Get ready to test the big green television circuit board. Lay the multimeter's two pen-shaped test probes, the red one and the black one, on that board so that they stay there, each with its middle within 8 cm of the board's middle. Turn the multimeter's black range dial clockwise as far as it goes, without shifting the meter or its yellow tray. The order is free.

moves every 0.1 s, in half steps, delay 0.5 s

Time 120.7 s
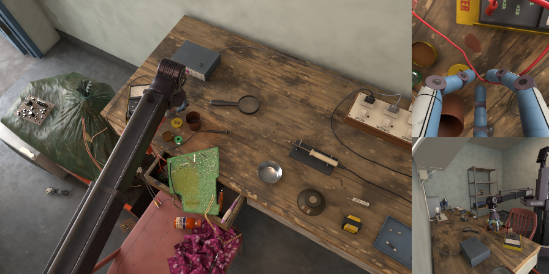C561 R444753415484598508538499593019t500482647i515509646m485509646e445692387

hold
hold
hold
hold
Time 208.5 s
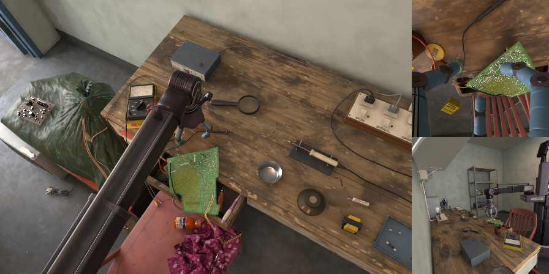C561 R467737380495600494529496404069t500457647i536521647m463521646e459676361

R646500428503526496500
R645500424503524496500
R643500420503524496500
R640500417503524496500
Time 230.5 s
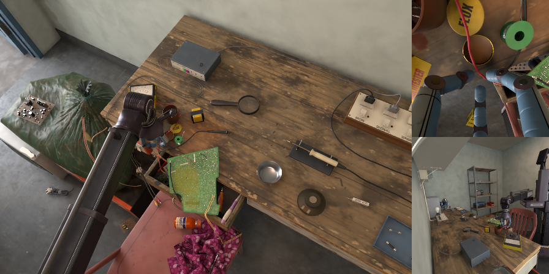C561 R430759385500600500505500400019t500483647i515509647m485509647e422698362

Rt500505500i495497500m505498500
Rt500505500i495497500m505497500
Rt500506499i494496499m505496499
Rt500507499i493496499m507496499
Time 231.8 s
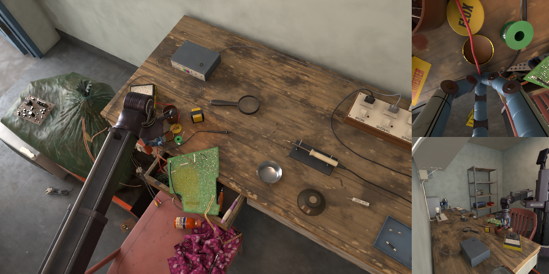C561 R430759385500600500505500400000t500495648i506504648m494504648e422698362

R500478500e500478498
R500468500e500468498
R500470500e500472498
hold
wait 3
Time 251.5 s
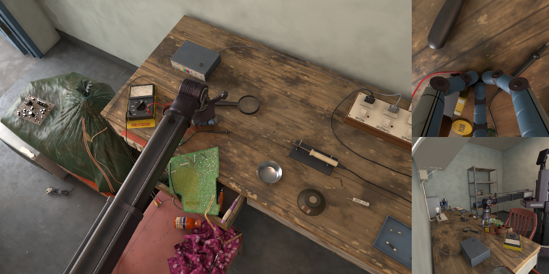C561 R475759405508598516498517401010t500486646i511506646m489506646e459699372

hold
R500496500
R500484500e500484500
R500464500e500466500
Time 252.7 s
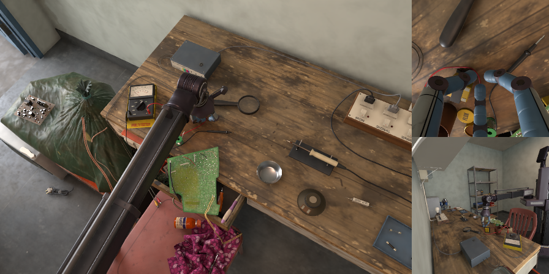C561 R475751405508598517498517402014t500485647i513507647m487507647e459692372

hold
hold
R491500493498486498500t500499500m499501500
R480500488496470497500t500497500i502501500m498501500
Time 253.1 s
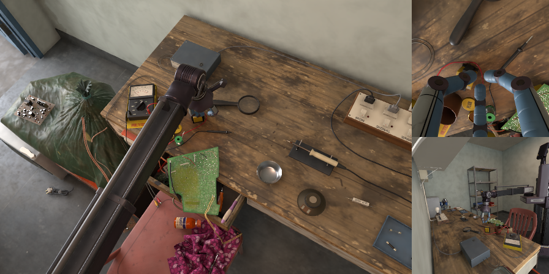C561 R475742405508598517498517401014t500485647i513507647m487507647e459682372

R463502483491446493500
R453502478491430493500
R446502475489420491500m499501500
R446502471489416493500
R446502471489416493500
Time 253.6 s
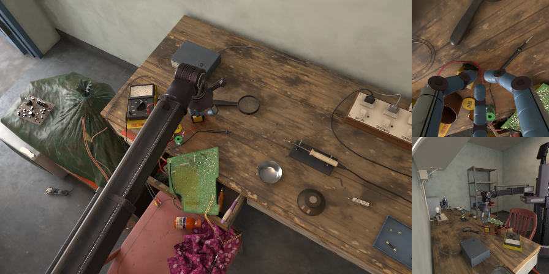C561 R475742405508598516499517401014t500485647i513507647m487507647e459681373

R448502471489416493500
R448502471489416495500
R448502471489414495500
R447502469489414495500
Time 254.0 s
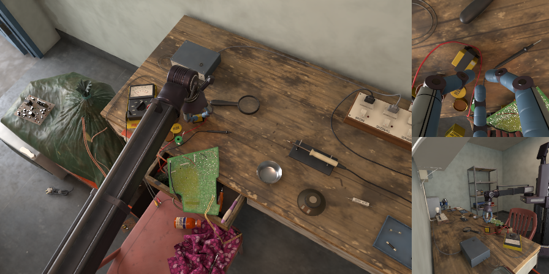C561 R468742402506599514535511407019t500482647i515508647m485508647e454681370

R449502468492414497500
R449500468492414497500
R449500468492414499500
R449500468492414499500
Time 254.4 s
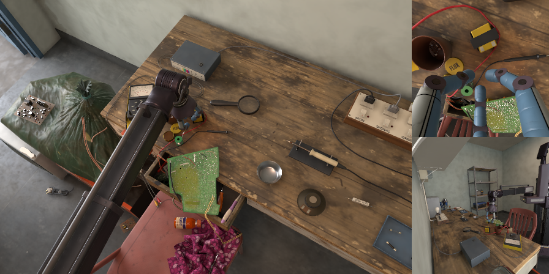C561 R459742397504599510575503434019t500482647i515508647m485509647e446681367

R451500468492416499500
R455500468492420501500
R460500471494428501500
R469500478494444501500
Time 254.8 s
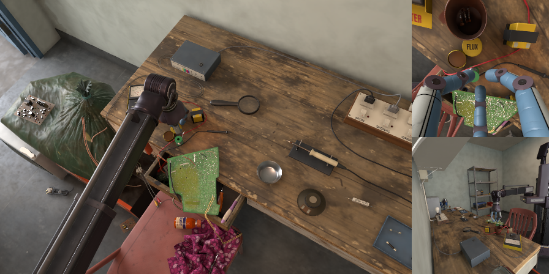C561 R450743391503600506598499479019t500482647i515508647m485509647e439681364

R478500485496460501500
R487500492
hold
hold
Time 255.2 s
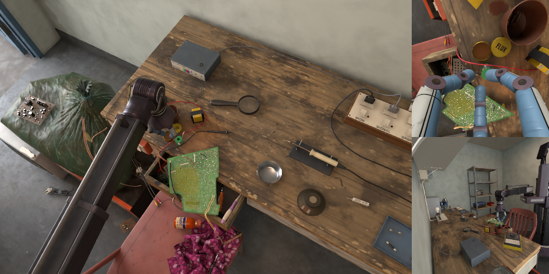C561 R441743386501600502596498529019t500482647i515508647m485509647e432681361

hold
R502500500500492500500
R502500500500486500500
R504500497500478500500
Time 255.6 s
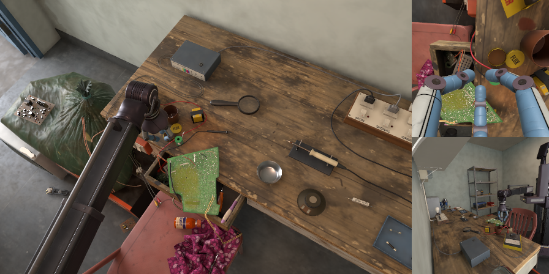C561 R437743383500600500584500554019t500482647i515508647m485509647e428681359

R504500497500476500500
R502500498500478500500
R502500500500484500500
hold
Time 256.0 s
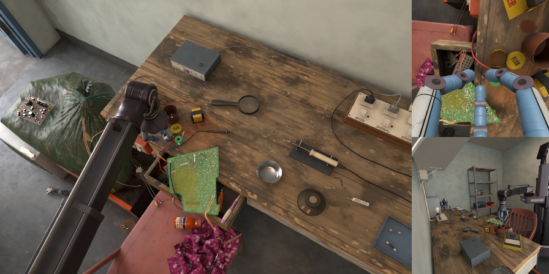C561 R437743382500600500583500556019t500482647i515508647m485509647e428681359

hold
hold
hold
hold
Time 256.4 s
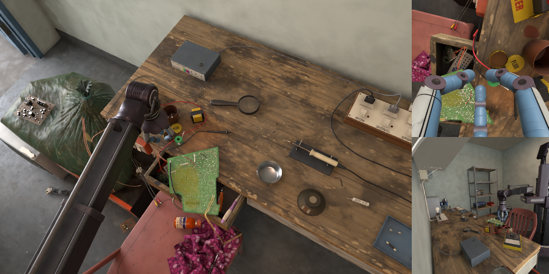C561 R437743382500600500575500566019t500482647i515508647m485509647e429681358

R500504500
R500518500e500518500
R500536500e500536500
R500554500e500550498
R500560500e500556498
R500556498e500558498
R500544498e500544498
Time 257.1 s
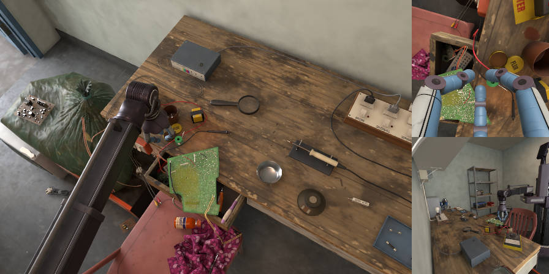C561 R437743382500600500573500568019t500482647i515508647m485509647e429681359

hold
R500508500
hold
hold
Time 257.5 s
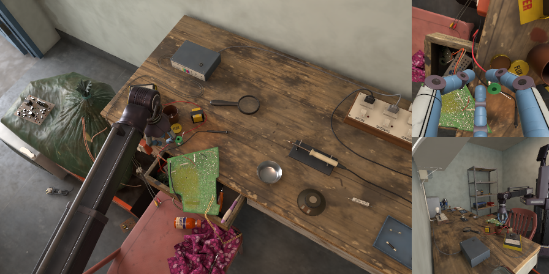C561 R437750382500600500573500568019t500482647i515508647m485509647e429688359

hold
R500502500
R500510500e502512500
R500522500e502524500
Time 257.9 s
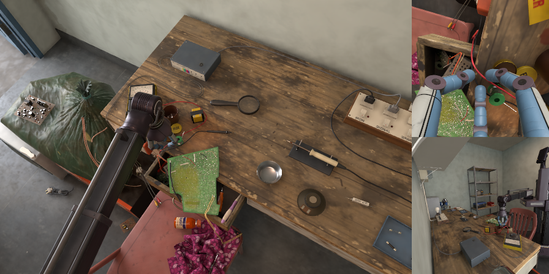C561 R437755382500600500573500568019t500482647i515508647m485509647e429694358

R500530500e502530500
R500524500e502524500
hold
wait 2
Rt500504500i496499500m504498500
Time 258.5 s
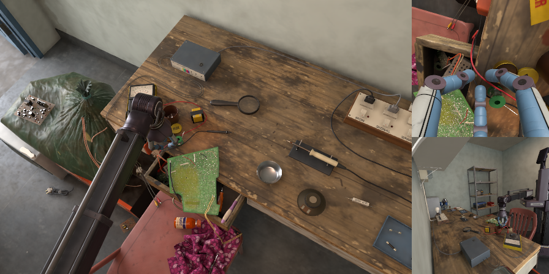C561 R437758382500600500573500568019t500482647i515508647m485509647e429695358

Rt500505500i496498500m505497500
Rt500505500i495498500
Rt500506500i495497500m505497500
Rt500506500i496497500m505497500
Rt500506500i495497500m505497500
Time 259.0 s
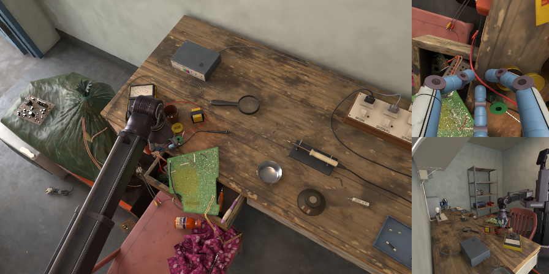C561 R437760382500600500573500568019t500482647i515508647m485509647e429698358

Rt500507499i495497500m506497499
Rt500503499i495497500m506497500
Ri494497499m506497499
Rt500504498
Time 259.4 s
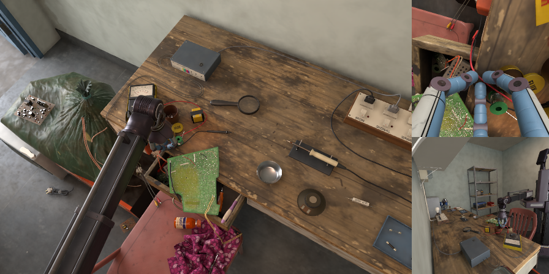C561 R437760382500600500573500568007t500488647i510506647m490506647e429698358

Rt500508496i492497495m507496495
Rt500512494i488494492m511494492
Rt500513494i487494491m513494491
Ri488495493
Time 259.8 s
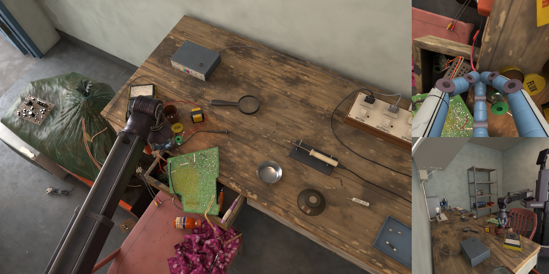C561 R437760382500600500573500568000t500490648i507503648m494503648e429698358

hold
Rm512494493
hold
hold
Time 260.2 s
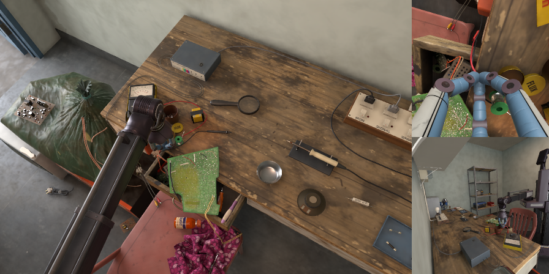C561 R437760382500600500573500568000t500491648i506501647m494502647e429698358

hold
hold
R500496500
R500484500e500484500
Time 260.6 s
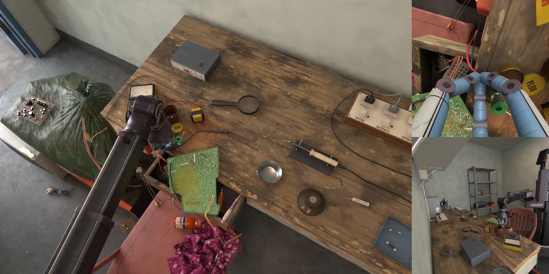C561 R437760382500600500573500568000t500492647i506502647m494503648e429698358

R500468500e500468500
R500460500e502460500
R500466500e502466500
hold
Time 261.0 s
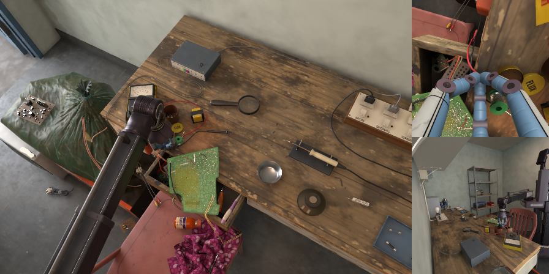C561 R437760382500600500573500568000t500492647i506503647m494503648e429698358

hold
hold
hold
hold
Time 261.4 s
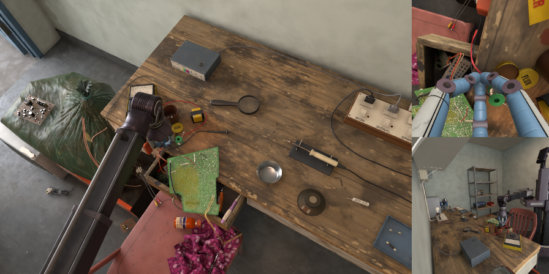C561 R437755382500600500573500568000t500492647i506503647m494503648e429694359

R500500500502510500500t500506497i493496496m507496496
R500500500504524499500t500503498i497498497m504498497
R498500500508542497500t500495498i504502498m496502498
R496500501510554497500t500490499i509505499m490505499
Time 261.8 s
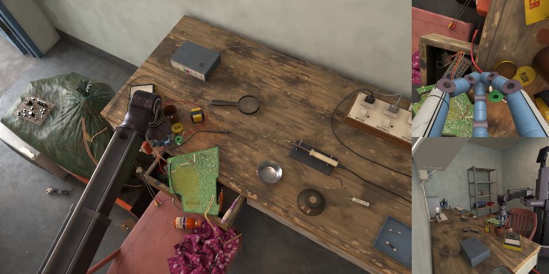C561 R437754382500600500573500568000t500492647i506503647m494503648e429692359

R496498501510560497500i509506500m490505500
R496498501512562496500
R498498500512560498500m497502500
R498498500512556498500
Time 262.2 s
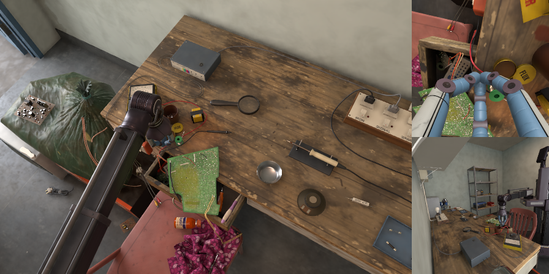C561 R437754382501600501578499562000t500492647i507503647m494503648e429692358

R498498500508544499500m501501500
R498498500506530499500i499500500
hold
R500500500502506500500
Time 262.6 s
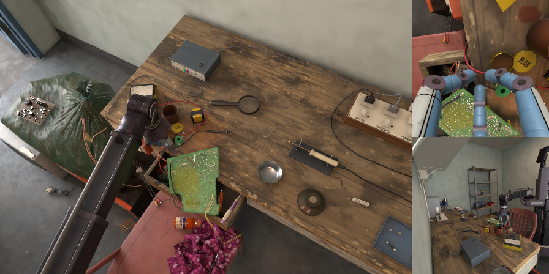C561 R437753383504600507595494531019t500482646i515509647m484508647e427692355

hold
hold
hold
hold
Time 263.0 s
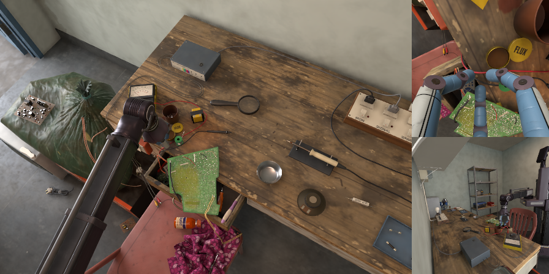C561 R436753383507599510600493507020t500482646i516509647m485509647e425692353

hold
R500500500496498503500t500501500i498499499m502499499
R500502502493496505500t500504498i494496497m506496497
R502502502487494508500t500501500i499499500m501499500
R502502502485494510500t500503499i496497498m504497498
R502500502487494508500t500505498i494496497m507496497
R500500502491496505500t500499500i500500501m500500501
R500500500494498503500t500498501i504502502m496502502
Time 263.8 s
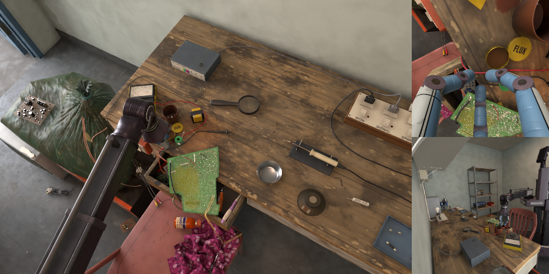C561 R436753383507599510600493505019t500482646i515509647m485509647e424692353

R500500500496498503500t500497502
Ri503502501
hold
hold
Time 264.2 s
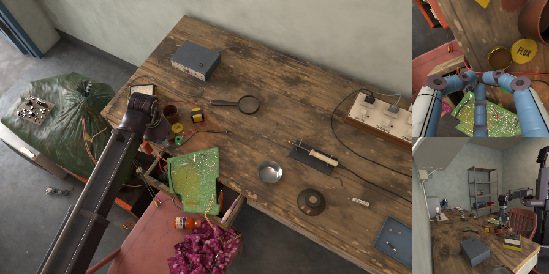C561 R436754383502600503600498509008t500486645i510505644m490506644e427692358

R500504500
R500516500e500516498
R500532500e500532498
R500540500e500540498
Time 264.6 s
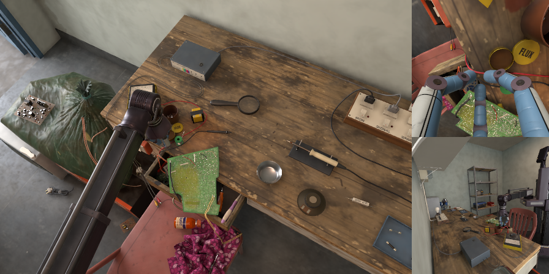C561 R436754383500600500599500511015t500484646i513507646m487507646e428692359

R500536500e500536498
hold
hold
hold
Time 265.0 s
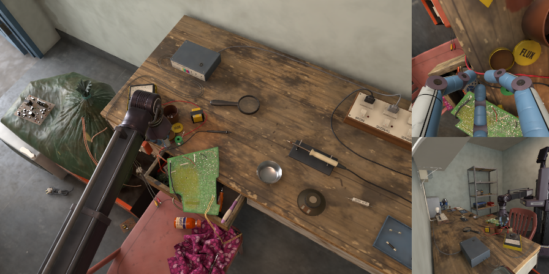C561 R436755383500600500599500511015t500484646i513508646m486508646e428693359

hold
hold
Rt500501500i499500500m501500500
Rt500505500i496498500m504498500
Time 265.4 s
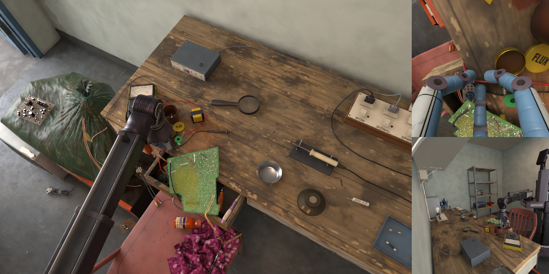C561 R436760383500600500599500511015t500484646i513508646m486508646e428699359

hold
Rt500505500i496498500m504498500
Rt500505500i496498500m504498500
Ri496498500m504498500
Rt500505500i496497500m504497500
Rt500505500i496497500m504497500
Rt500506500i495497500m505497500
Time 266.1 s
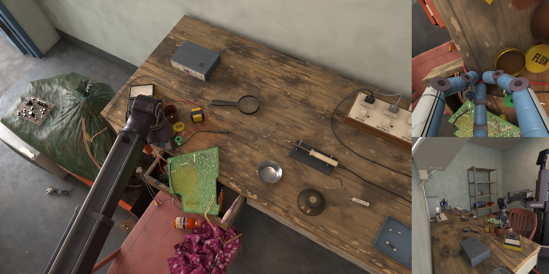C561 R436760383500600500599500511008t500489646i510506646m489506646e428699359

Rt500507499i494497499m506496499
Rt500502499i494496499m506495499
Rt500507497i493496496m507495496
Rt500511494i489494493m511492493
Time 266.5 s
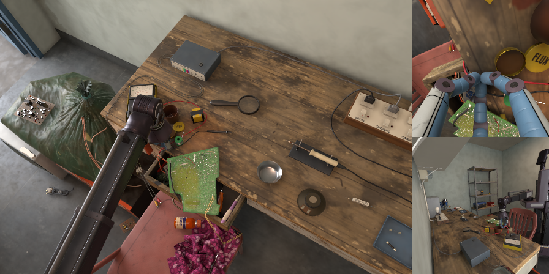C561 R436760383500600500599500511001t500492647i507504647m492505647e428699359

Rt500514492i485492490m515491490
Rt500513493
R502502502m514491491
hold
hold
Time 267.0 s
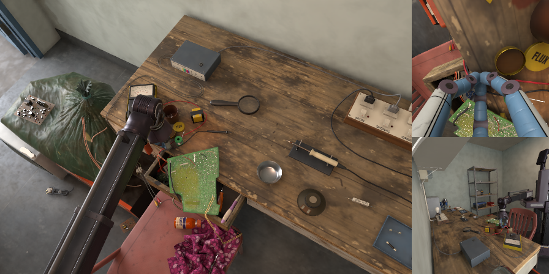C561 R436760383500600500599500511000t500493648i505503648m494505648e428699360

hold
hold
hold
hold
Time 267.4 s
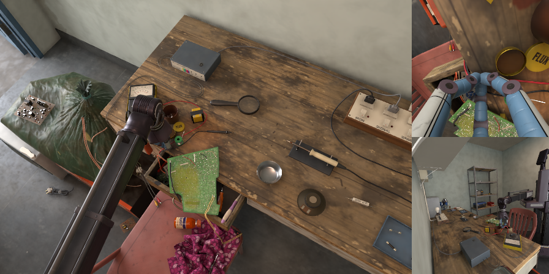C561 R436760383500600500599500511000t500494648i505503648m494505648e428699359

R500498502
R500486502e500484500
R500472502e500470500
R500460500e500460500
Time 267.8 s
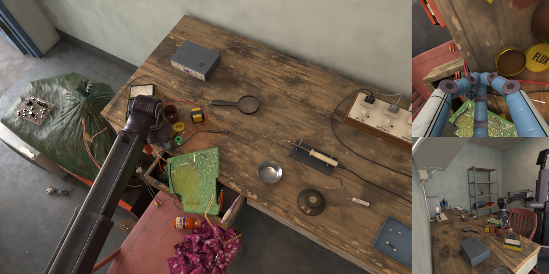C561 R436760383500600500599500511000t500494648i505503648m494505648e428699359

R500464500e500466500
hold
hold
hold
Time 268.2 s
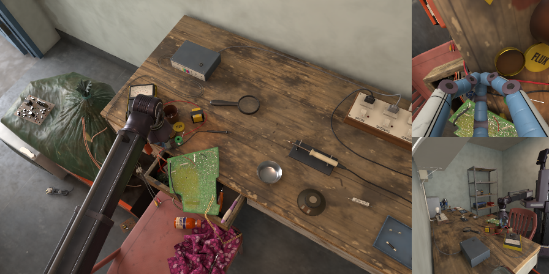C561 R436759383500600500599500511000t500494648i505503648m494505648e428698359

hold
hold
hold
hold
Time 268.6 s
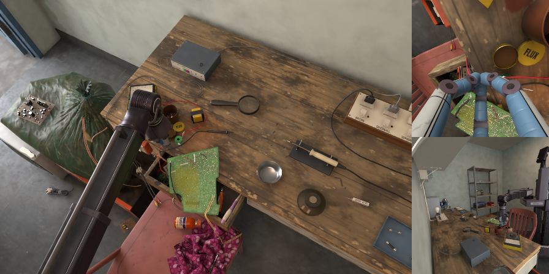C561 R436754383500600500599500511000t500494648i505503648m494505648e428693359

R502496498
R502482498e500484498
R500466498e500466498
R500452500e500454500
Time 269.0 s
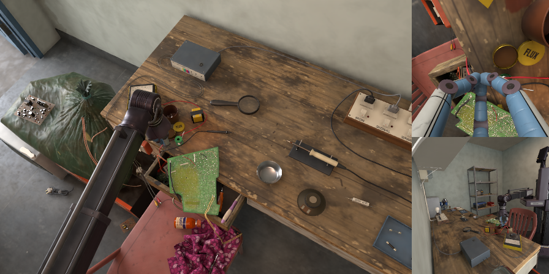C561 R436754383500600500599500511000t500494648i505503648m494505648e428692359

R500452500e500452500
R500464500e500464500
R500482500
hold
hold
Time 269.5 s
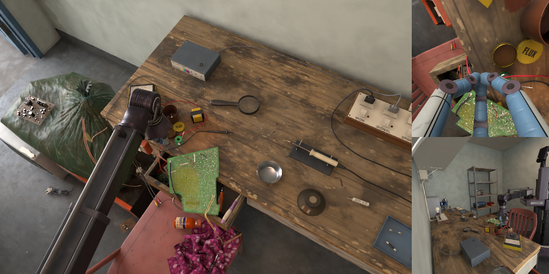C561 R436752383500600500599500511000t500494648i505503648m494505648e428690359

hold
hold
hold
R499500508503500506500
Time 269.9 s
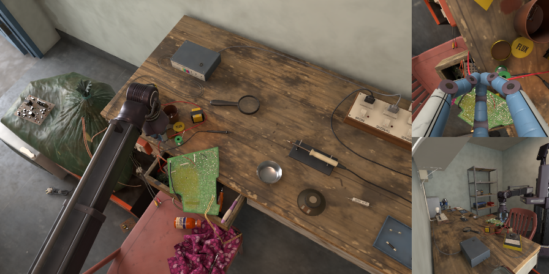C561 R436745383500600500599500511000t500494648i505503648m494505648e428684359

R498498516508500513500
R498498529513500520500
R497494537516500528500
R496490543518500532500
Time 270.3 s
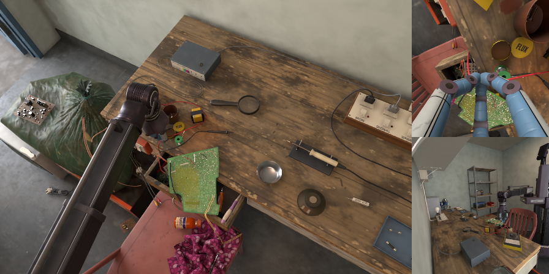C561 R436745383500600500599500511000t500494648i505503648m494505648e428684359

R498484545518500532500
R502480544520500532500
R504476542520500532500
R508472541521500534500
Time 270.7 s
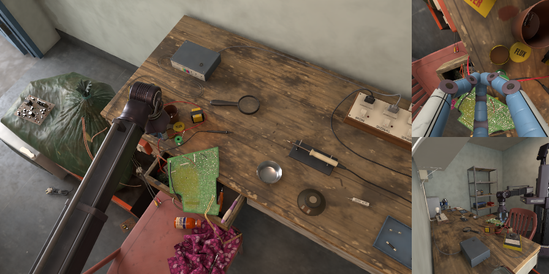C561 R436745385494600503599506511000t500494648i505503648m494505648e431684360

R511468541521500534500
R515464540521502534500
R519460538520502532500
R525456533520502532500
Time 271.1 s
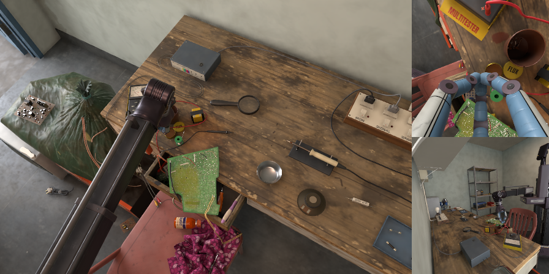C561 R435743393476596514597522512000t500494648i505503648m494505648e440684361

R528454531520500532500
R532450526520500532500
R533448522520500532500
R532450516520500530500
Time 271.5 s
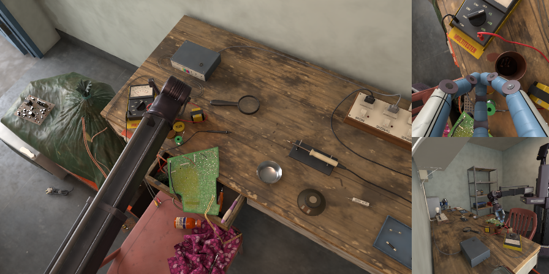C561 R436738401458588525591539516000t500494648i505503648m494505648e451684363

R532454510518500526500
R525464507513500519500
R519474504510500513500
R510484503
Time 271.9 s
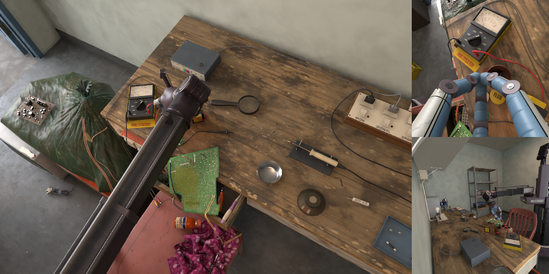C561 R440730406444575534582553521000t500494648i505503648m494505648e463684363

hold
hold
hold
hold
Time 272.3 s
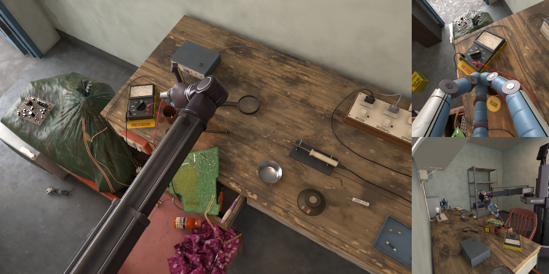C561 R445722409433562541574562527000t500494648i505503648m494505648e473684362

hold
hold
hold
hold
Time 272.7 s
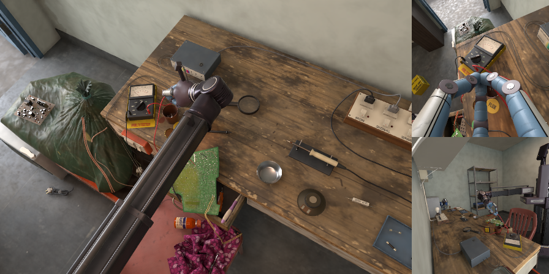C561 R446720409431558543572564528000t500494648i505503648m494505648e476684361

hold
hold
hold
hold
